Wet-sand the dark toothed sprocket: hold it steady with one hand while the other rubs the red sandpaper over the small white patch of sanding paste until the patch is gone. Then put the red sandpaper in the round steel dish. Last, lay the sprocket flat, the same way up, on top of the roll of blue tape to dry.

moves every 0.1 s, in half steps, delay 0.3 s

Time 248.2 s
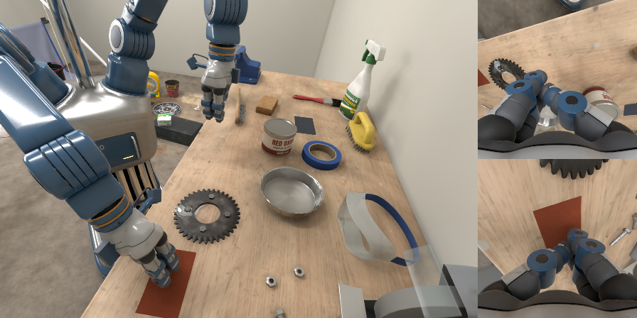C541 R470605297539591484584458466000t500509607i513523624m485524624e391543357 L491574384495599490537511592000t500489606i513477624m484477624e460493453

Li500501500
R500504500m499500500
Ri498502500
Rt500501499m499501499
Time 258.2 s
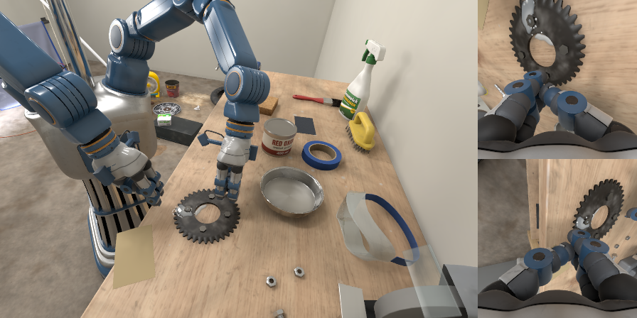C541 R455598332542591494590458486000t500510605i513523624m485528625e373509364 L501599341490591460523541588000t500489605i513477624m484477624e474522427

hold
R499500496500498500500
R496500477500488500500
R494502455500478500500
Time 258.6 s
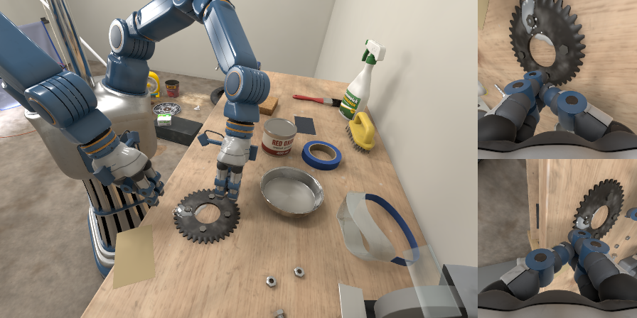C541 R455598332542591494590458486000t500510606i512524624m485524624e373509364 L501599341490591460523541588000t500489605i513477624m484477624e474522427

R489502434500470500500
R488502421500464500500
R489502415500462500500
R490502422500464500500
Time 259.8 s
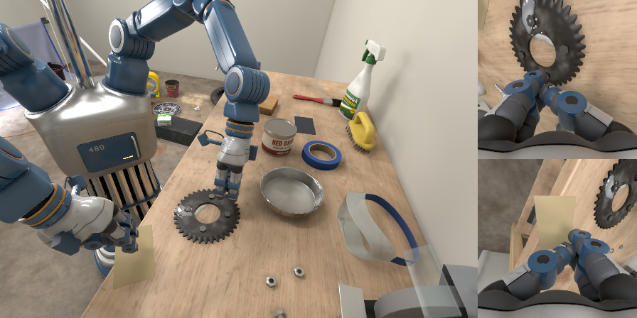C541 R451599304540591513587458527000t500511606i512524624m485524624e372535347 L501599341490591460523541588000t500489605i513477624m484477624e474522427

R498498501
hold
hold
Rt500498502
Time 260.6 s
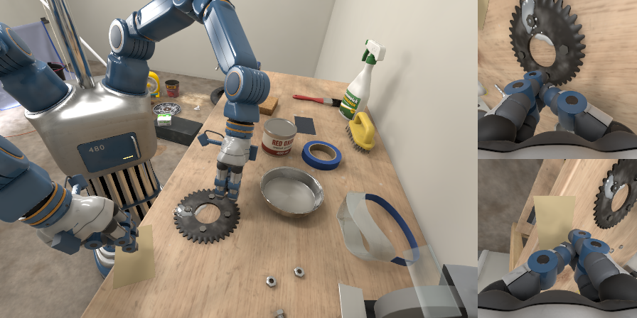C541 R451599304540591513587458527000t500510606i512524624m485524624e372535347 L501599341490591460523541588000t500489605i513477624m484477624e474522427

Rt500492504
Rt500492503
Rt500492502
Rt500491502
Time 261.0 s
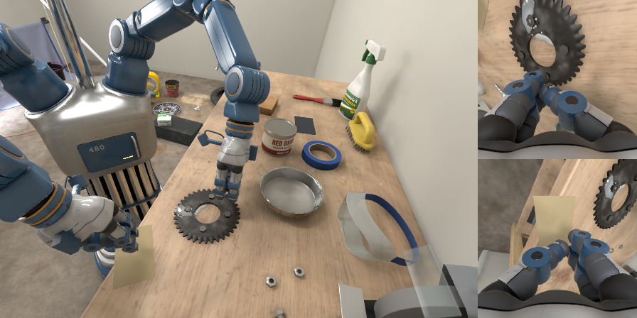C541 R451599304540591513587458527000t500502612i512524624m485524624e372535347 L501599341490591460523541588000t500489605i513477624m484477624e474522427

Rt500491501
Rt500491501
Rt500489502
Rt500487503
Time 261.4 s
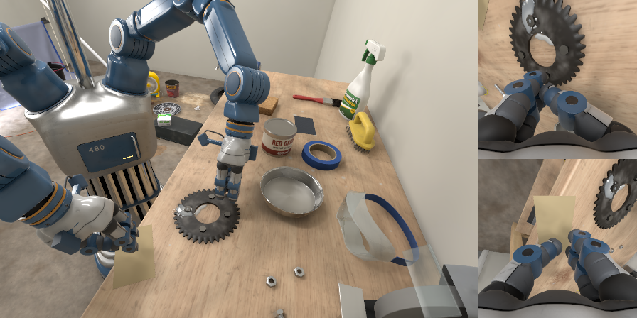C541 R451599304540591513587458527008t500494614i512524624m485524624e372535347 L501599341490591460523541588000t500489605i513477624m484477624e474522427

Rt500486503
Rt500485503
Rt500484502
Rt500484501
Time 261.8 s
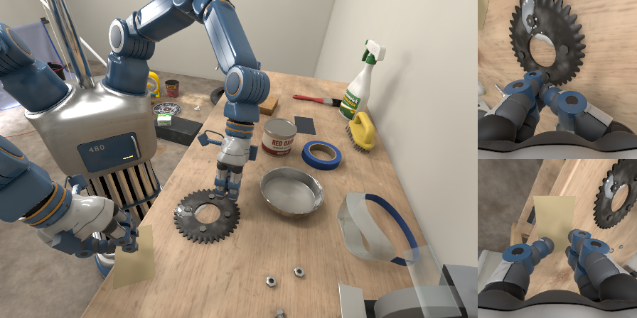C541 R451599304540591513587458527020t500482616i512524624m485524624e372535347 L501599341490591460523541588000t500489605i513477624m484477624e474522427

Rt500484500
Rt500484499
Rt500483498
R498500501t500484497
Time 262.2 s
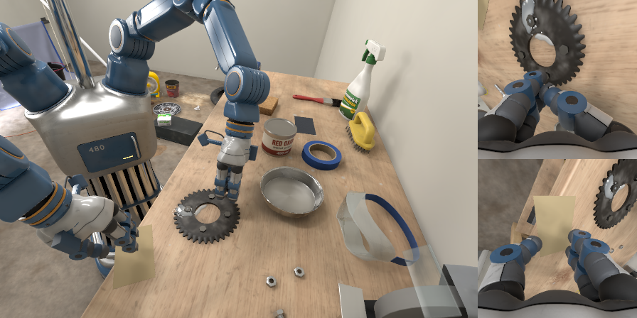C541 R451599304540591513587458527036t500465619i512524624m485524624e372535347 L501599341490591460523541588000t500489605i513477624m484477624e474522427

R498512501
R498524501
R498532501
R498532501
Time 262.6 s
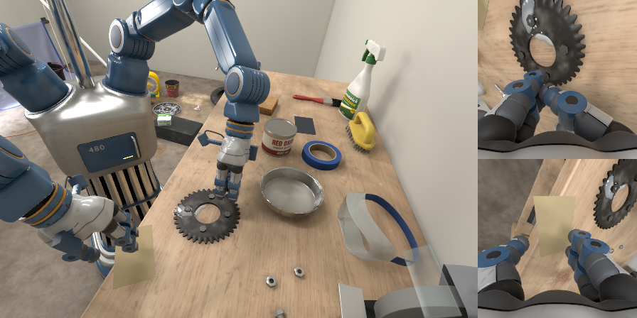C541 R451600304540591513587458527054t500448617i512524624m485524624e372535347 L501599341490591460523541588000t500489605i513477624m484477624e474522427

R500528503
R498522501
R498518501
R498514501
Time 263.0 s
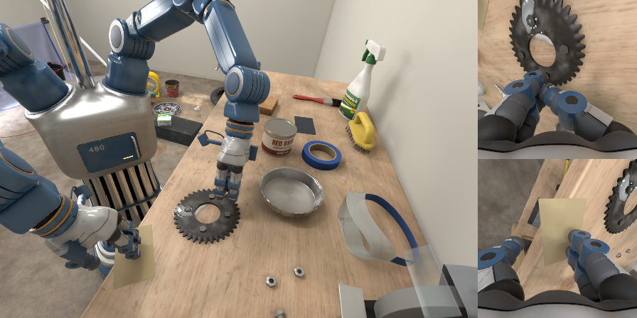C541 R451607304540591513587458527059t500443616i512524624m485524624e372538346 L501599341490591460523541588000t500489605i513477624m484477624e474522427

R497508503500506500500
R497508505500514500500
R495508507501522502500
R494508508501528502500
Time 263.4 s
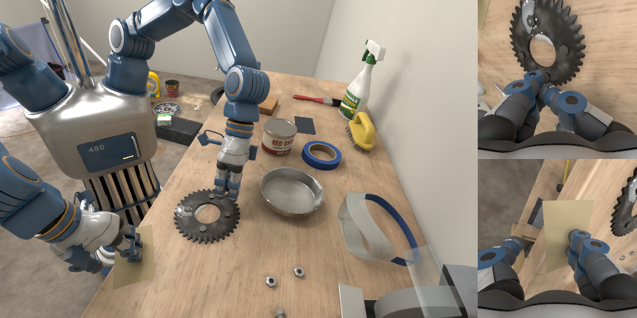C541 R451609304541590512587457526059t500443616i512524624m485524624e372539346 L501599341490591460523541588000t500489605i513477624m484477624e474522427

R493508511500532503500
R492508512500534503500
R492508512501536502500i500499500
R492506512501534502500
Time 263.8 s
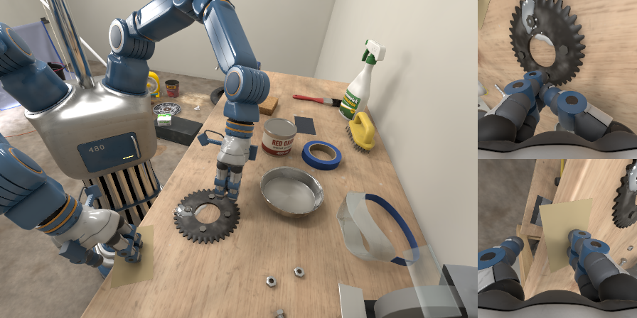C541 R450610306543590505590457510060t500443616i512524624m484526625e370534346 L501599341490591460523541588000t500489605i513477624m484477624e474522427

R495506510500528503500
R495506507500520503500
R491504505501512502500
R488504505
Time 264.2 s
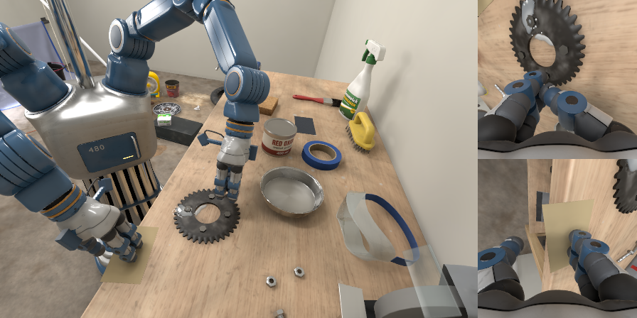C541 R449610308543590494589457488061t500443616i512526625m484526625e369526350 L501599341490591460523541588000t500489605i513477624m484477624e474522427

R490504503
hold
hold
L500500500
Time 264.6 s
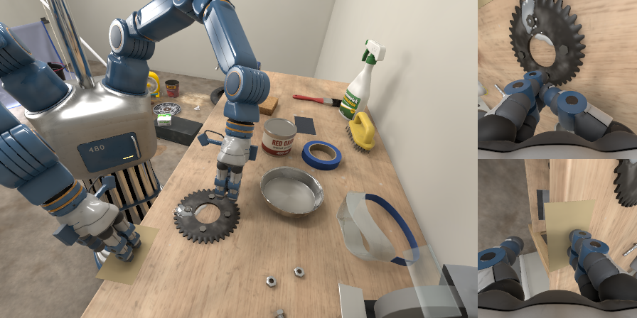C541 R448610309543590491588456481061t500443616i512526625m484526625e370522352 L501599341490591460523541588000t500489605i513477624m484477624e474522427

Rt500509500i503508500m501508500
Rt500521501m501496499
Rt500511504i503496499m500492499
Rt500513503i502492499m500492499
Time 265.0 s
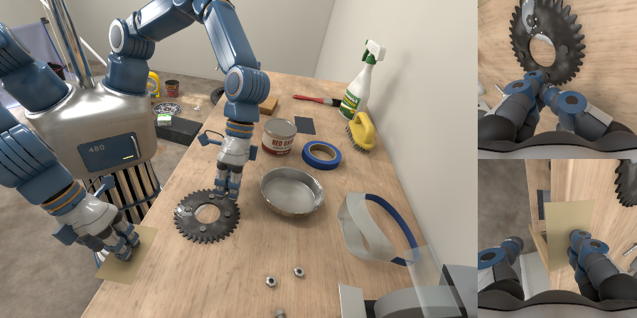C541 R447610309543590491588456481061t500443616i512526625m484526625e369522352 L501599341490591460523541588000t500489605i513477624m484477624e474522427

R500502503t500517499i501492499m500506500
Rt500520497i501492499m500498499
Rt500520496i501492498m500491498
Rt500517496m500492499
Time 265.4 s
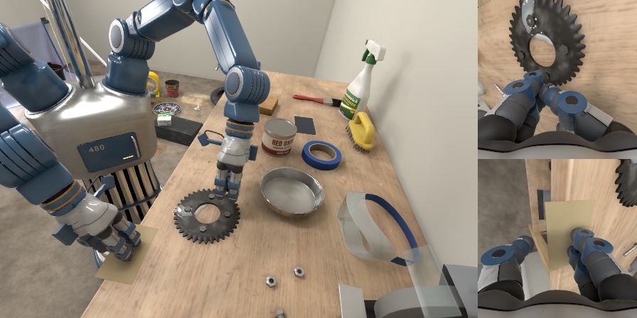C541 R447610309542590491588457481048t500456619i515527624m485526625e369522352 L501599341490591460523541588000t500489605i513477624m484477624e474522427

Rt500516495i501492498m500492499
Rt500515494i502492498m500492498
Rt500515493m500489497
Rt500514493m500488496
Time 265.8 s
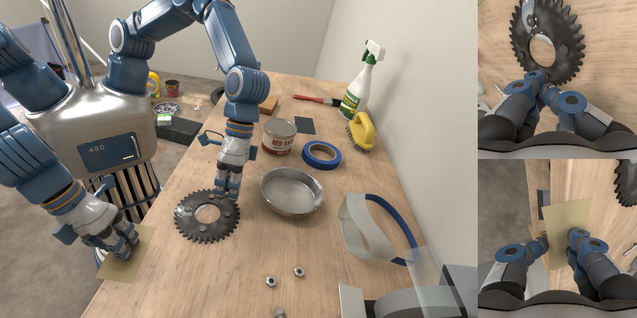C541 R447609309543590491588456481021t500479615i515522624m485523624e369522352 L501599341490591460523541588000t500489605i513477624m484477624e474522427

Rt500514492m500489496
Rt500512492i501496499m499489496
Rm499492497
Ri501497499m498492497
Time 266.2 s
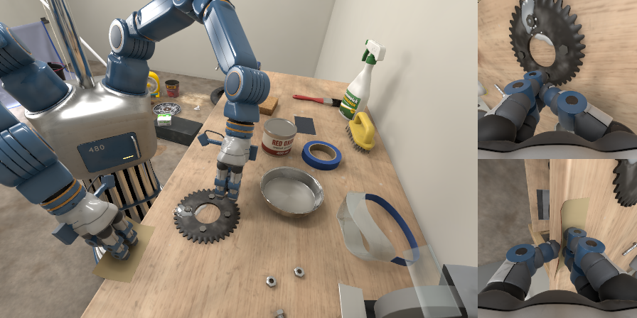C541 R448609309543590491588456481000t500495608i515518623m485518623e369522352 L501599341490591460523541588000t500489605i513477624m484477624e474522427

Ri501496499
Ri501495498
Ri501494498m497492497
Ri501493498
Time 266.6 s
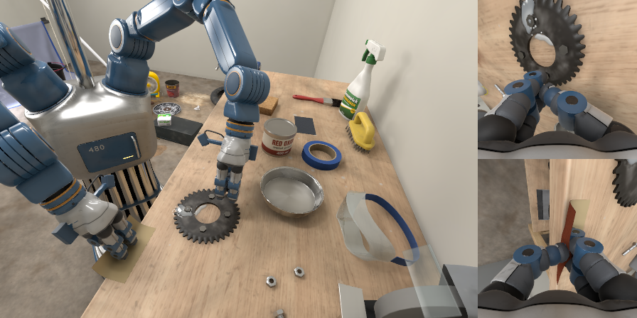C541 R448609309543590491588456481000t500503604i515516623m485515622e369522352 L501599341490591460523541588000t500489605i513477624m484477624e474522427

Ri501492497m497491496
Ri501492497m497490496
Ri501491497m499490496
Rm499491496
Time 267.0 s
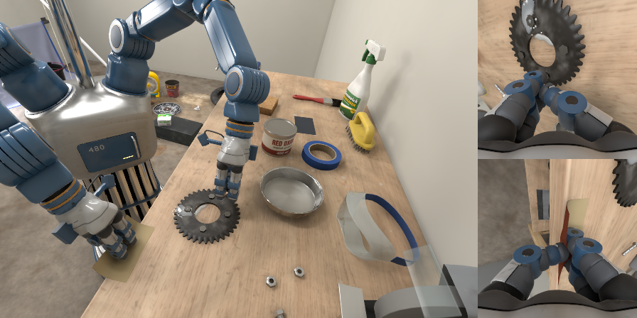C541 R448609309543590491588456481000t500503604i515515622m485515622e369522352 L501599341490591460523541588000t500489605i513477624m484477624e474522427

R497498503501500504500m499490496
R498482501502500506500i501491496
R501464502502500506500m500491497
R500450503501500504500m501493497
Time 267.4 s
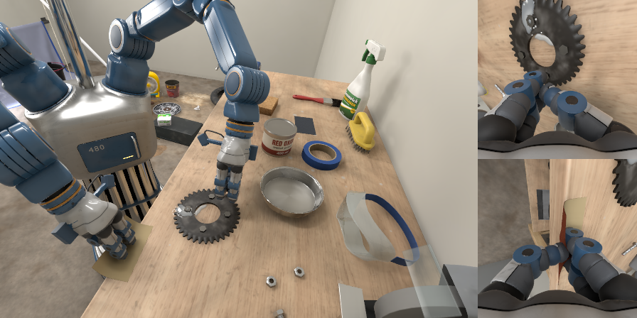C541 R447609309542590491588457481000t500502604i516513622m485515622e369521352 L501599341490591460523541588000t500489605i513477624m484477624e474522427

R505448512501500504500
R512456524501498504500
R523470543
R533486564500496497500
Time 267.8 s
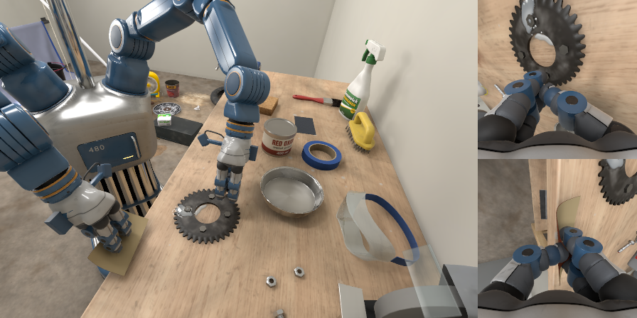C541 R447601309539592492590460481000t500502604i517511621m483513622e370518354 L501599341490591460523541588000t500489605i513477624m484477624e474522427

R536494574498492494500
R536498574498492494500
R529504559499496496500
R518510537500498497500
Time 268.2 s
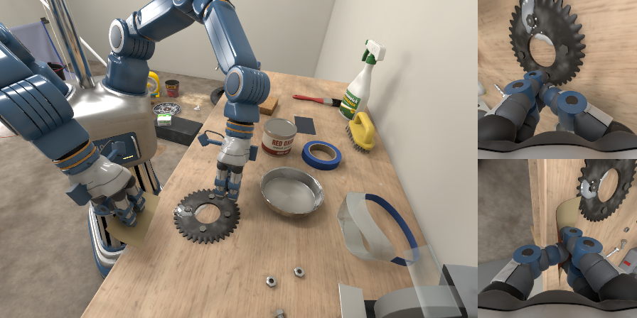C541 R452596318538592493590461482000t500502604i517511621m483513621e372513359 L501599341490591460523541588000t500489605i513477624m484477624e474522427

R510508518
hold
hold
R501500502 L500502500
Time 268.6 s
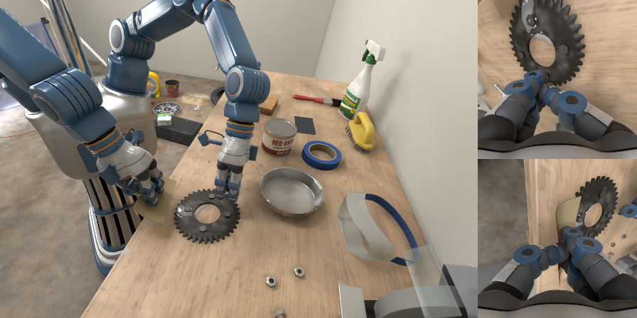C541 R459597331542591493590458486000t500502604i517511621m483513621e375510364 L501599341490591460523541588000t500489605i513477624m484477624e474522427

R517504501 L500516500
R534506500 L500532500
R547510500 L502534499
R552510500 L500526500
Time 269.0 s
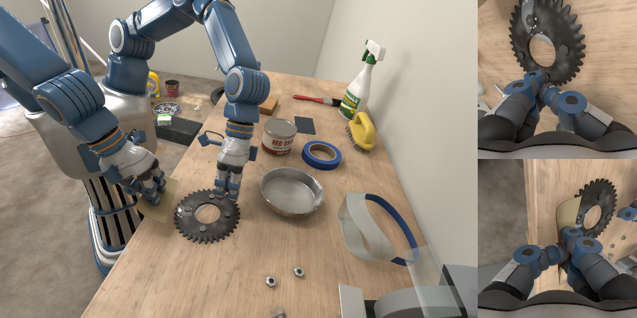C541 R459597332542591493589458486000t500502604i517511621m483513621e375510364 L501600341490591460523541588000t500489605i513477624m484477624e474522427

R552510500 L498518501
R545514501 L500516503
R527520501 L503514503
R507524502 L501516504m500501500
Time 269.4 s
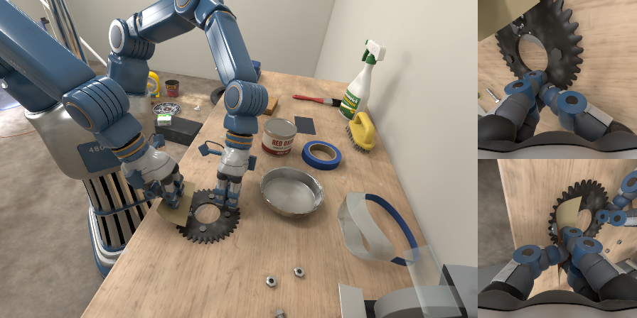C541 R470599331542591494590458486000t500502604i517511621m483513621e383516364 L501607340490591460523541588000t500489605i513477624m484477624e476525426

R497524500 L500522506
R496520501 L500526506i499502500
R497514500 L501526504i499502500m500502500
R499512498 L500526503
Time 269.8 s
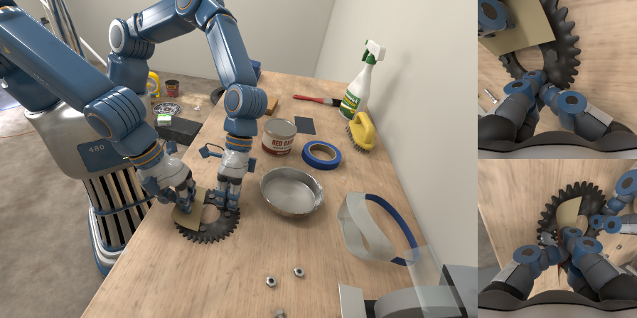C541 R475604332542591494590458486000t500502604i517511621m483512621e388522364 L501608341490590459523543587000t500489605i513475624m484475624e476526426

R500514497 Li498504499
R500514497 Lm499504499
Lm500505499
Li498506499
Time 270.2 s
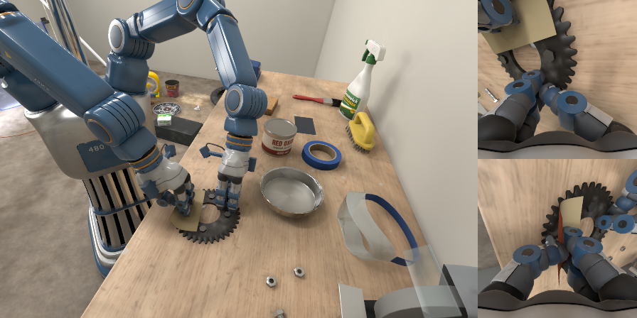C541 R474606332542590493589457486000t500502604i517511621m483513621e388523364 L502609342490590457523544587000t500489605i513473625m485473625e477526427

Lm500505499
Li498507499
R499508498
R489506499 Li498508498m500505499
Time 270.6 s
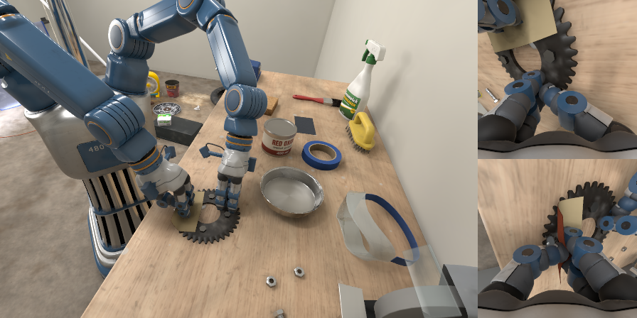C541 R474607332542590493589457486000t500502604i517511621m483513621e388523364 L502609341490590457523544587000t500489605i513474625m484474625e477526427

R477502501 Lm500505499
R473502502 Li498508497m500505499
R477502501 Lm500506498
R493502498 Li498506498
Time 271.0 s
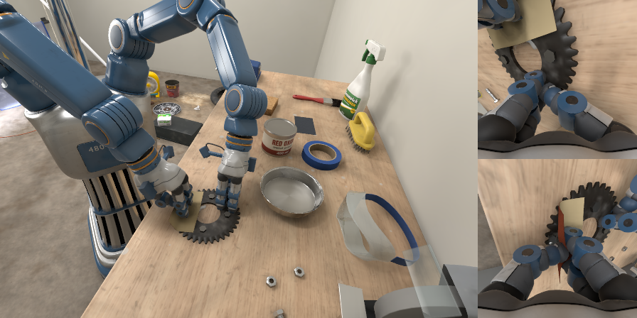C541 R473607332543590493589457486000t500502604i517511621m483513621e388522363 L502609341490590457523544587000t500489606i513475625m484474625e477526427

R510502497
R520502496 Li498507498
R520500496
R513490497
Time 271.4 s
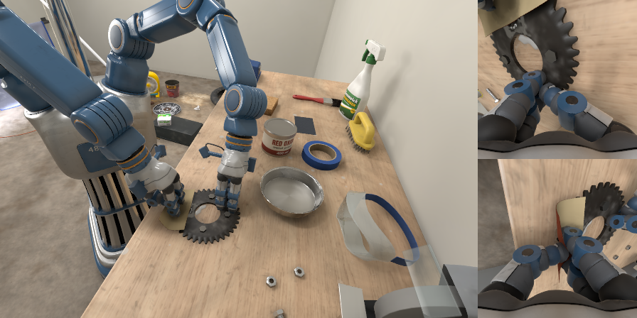C541 R469607332542590493589457486000t500502604i517511621m483512621e385519363 L501609341490590457523544587000t500489605i512475624m484475624e477526427

R509482498 Li498508498m500507498
R527486495
R548494491
R545506494 Li498509498m500508498
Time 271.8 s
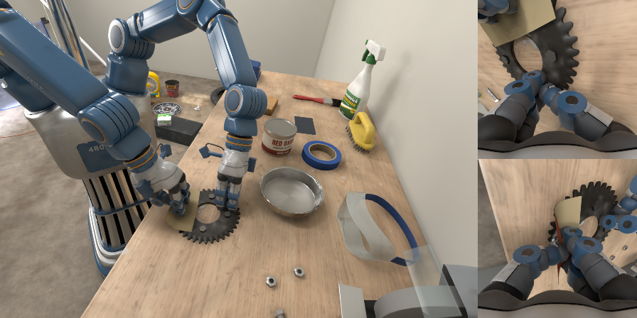C541 R472605332542590493589457486000t500502604i517511621m483512621e387521363 L501609341490590457523544586000t500489605i512475624m484475624e477526427

R527514495 Lm500508498
R510516497 Li498509497
R499516498
R487512500 Lm500509498
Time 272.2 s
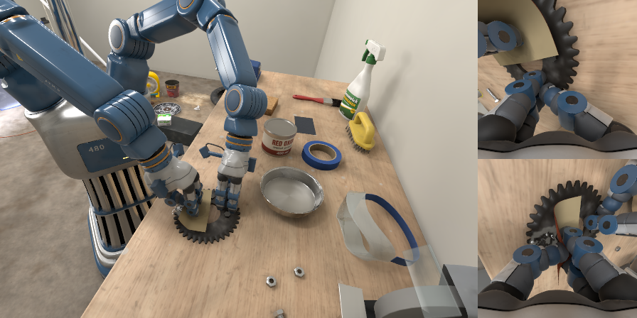C541 R480605331542591494590458486000t500502604i517511621m483512621e391526365 L501609341490590457523545586000t500489606i512475624m484475624e477526427

R480504501 Lm500509498
R477502501 Li498509497
R477502501 Li498510497
R476502502 L501526504
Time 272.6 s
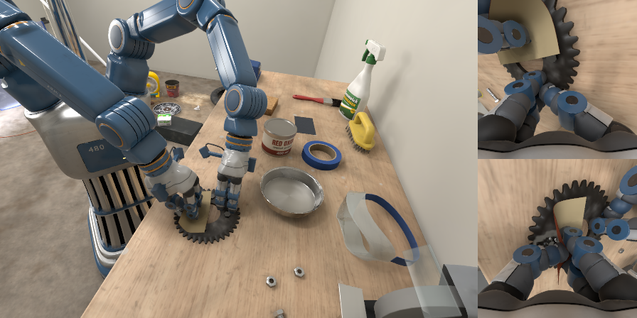C541 R478607331542590493589457486000t500502604i517511621m483512621e392527364 L501609341490590457523545586000t500489606i512475624m484476624e477526427

R476504502
R477504501 Li498511497
R477504501
R479502502
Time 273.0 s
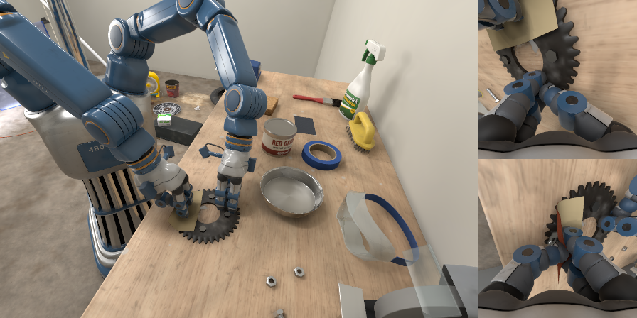C541 R472607332542590493589457486000t500502604i517511621m483512621e388523364 L501609341490590457523545586000t500489605i512475624m484476624e477526427

R483502501
R503502497 Lm500507498
R525502495
R531502497 Lm501507498
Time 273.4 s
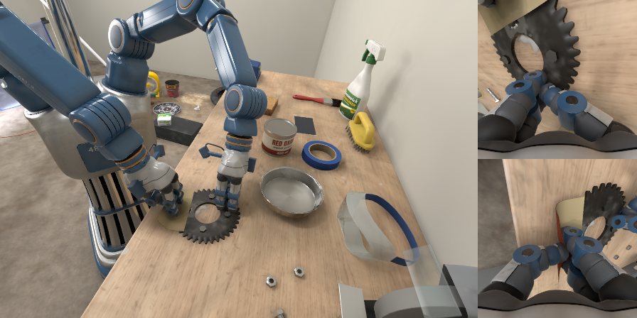C541 R467607333542590493589457486000t500502604i518511621m483512621e384519363 L501609341490590457523545586000t500489606i512476624m484477624e477526427

R523500496
R510490497
R509482498
R529486494 Li497511497
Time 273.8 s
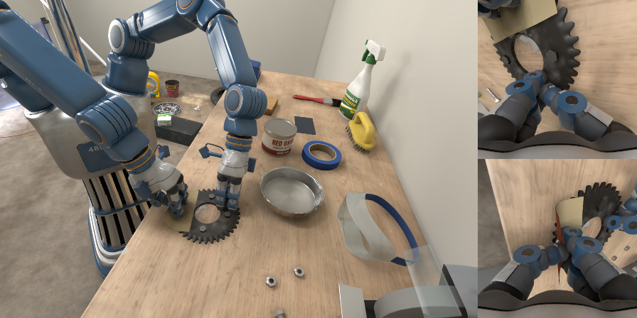C541 R471607332542591494589458486000t500502604i518511621m483512621e386521363 L501609341490590457523545586000t500489606i512476624m484477624e477526427

R550494492
R545506494
R527514495
R509516498 Li497512496
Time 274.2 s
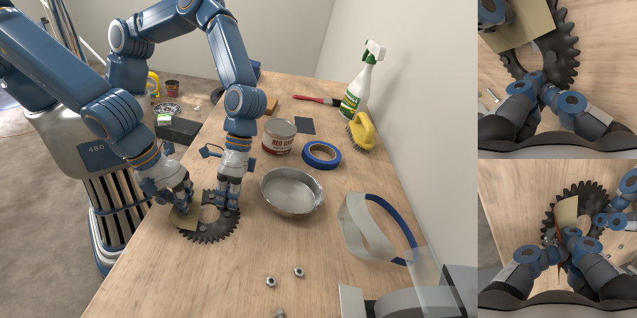C541 R475604331542591493589457486000t500502604i518511621m483512621e388522364 L501609341490590457523544586000t500489606i512476624m484476624e477526427

R499516498
R487512500
R480506501
R477502501 Li498511496
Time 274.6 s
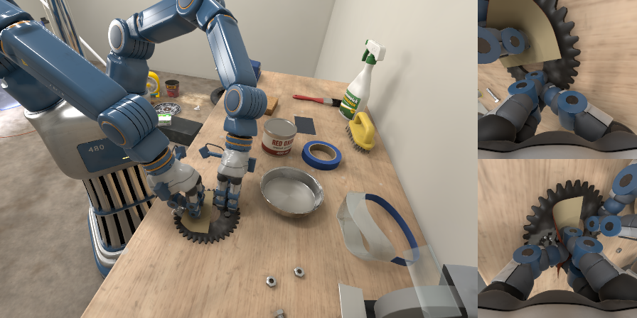C541 R480606331542591494589458486000t500502604i518511621m483512621e393528365 L501609341490590457523544587000t500489606i512477624m484476624e477526427

R477502501
R477502504 Li498510496
R476504502 Li498510496
R477504501 Lm501506498
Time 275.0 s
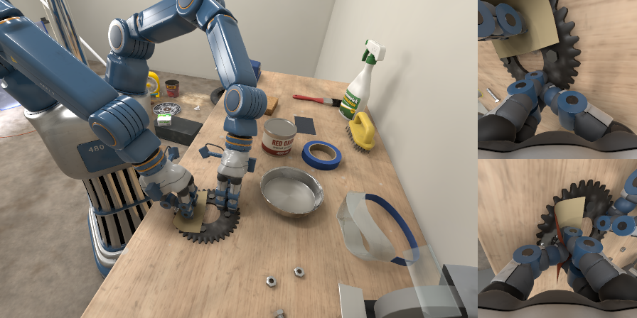C541 R476607331542590493589457486000t500502604i517511621m483512621e390525364 L501608341490590457523544587000t500489606i512477624m484477624e477526427

R477504501
R479502502 Li498511496
R479502502 Li498510497
hold
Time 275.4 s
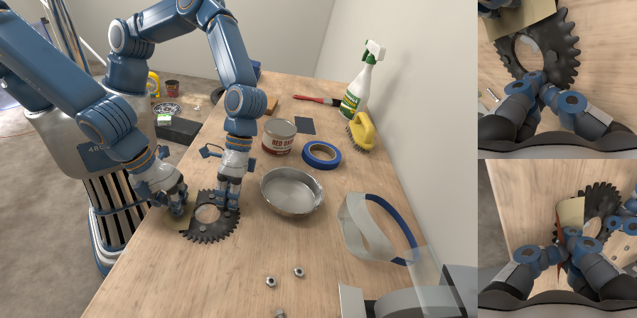C541 R470607332542590493589457486000t500502604i518511621m482512621e386521363 L501608341490590457523545586000t500489606i512476624m484477624e477526427

R499502498
Li498511497
Li498512496m500507498
hold
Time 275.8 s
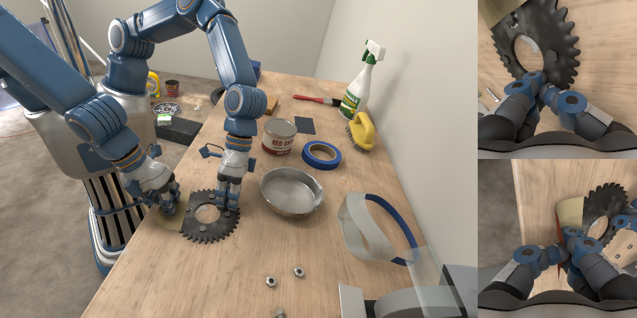C541 R466607333542590493589457486000t500502604i518511621m482512621e383518363 L501608341490589457523545586000t500489605i512476624m484476624e477526427

hold
hold
R506504498
hold
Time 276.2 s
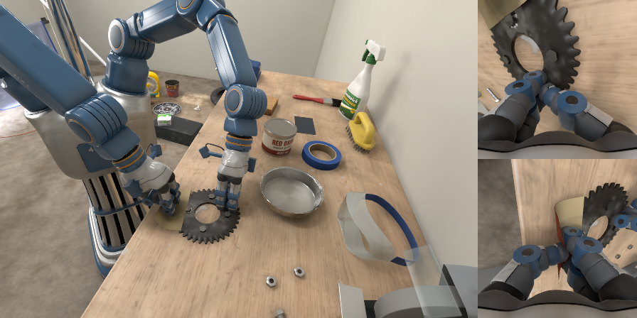C541 R466607333542590493589457486000t500502604i518511621m482512621e383518363 L501608341490589457523545586000t500489605i512476624m484476624e477526427

Li498512496
Lm501507498
Li498513496
R506504498 Lm501508498
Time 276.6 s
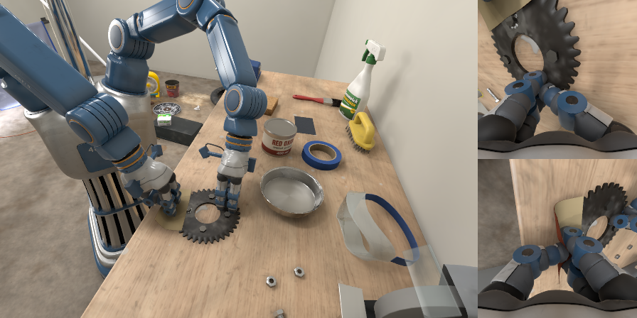C541 R466607333542590493589457486000t500502604i518511620m482512621e383518363 L501608341490589457523545586000t500489605i512476624m484476624e477526427

R520506496
R532506494
R533506496
R521506498 Li498512496
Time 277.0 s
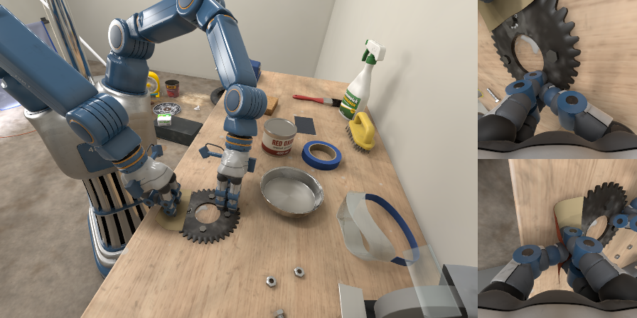C541 R467607333542590493589457486000t500502604i518510620m482512621e383518363 L501608341490589457523545586000t500489605i512476624m484476624e477526427

R502506499
R487502500
R484490500
R485474497 Lm501507498
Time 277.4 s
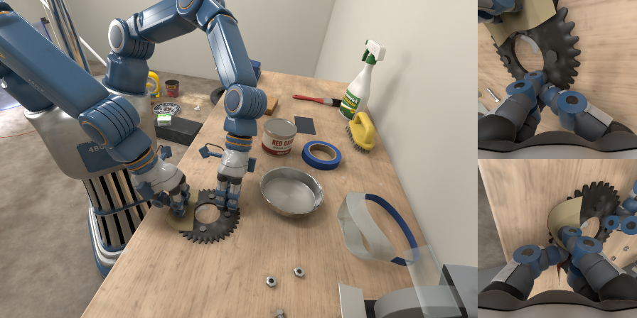C541 R472607332542590494589457486000t500502604i518510620m483512621e387522363 L501608341490590457523545586000t500489606i512476624m484477624e477526427

R473464496
R462464495
R464472494
R475480495
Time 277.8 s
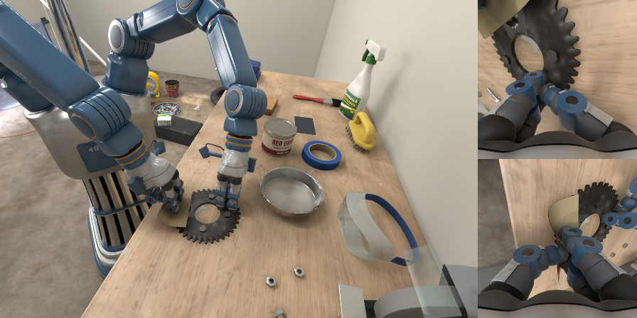C541 R468603332542590493589457486000t500502604i518510620m482512621e384518363 L501608341490590457523545586000t500489606i512476624m484477624e477526427

hold
R499500498
R502502499
hold
